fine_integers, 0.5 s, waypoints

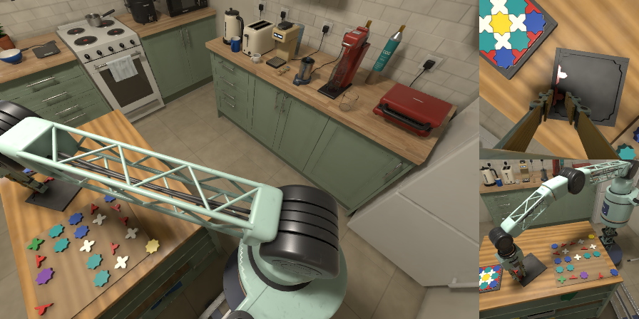R 967 568 39, 0 -1 -100, -83 -56 1, 34. Base. Camera 33 160 821, 43 -40 -81, -68 -73 0
96701,56820,3928,27649,-14673,42,3369,0,0,0

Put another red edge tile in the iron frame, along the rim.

96501,56674,5422,28116,-13762,53,3596,-1,7,0
